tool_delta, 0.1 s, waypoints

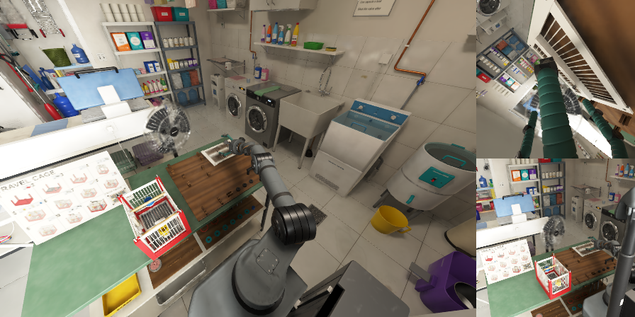R -97 698 938, -55 44 71, 28 90 -34, 125. Base. Camera 798, 0 66 75, 100 0 0

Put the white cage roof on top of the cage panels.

R498494519499500499500 B500501500
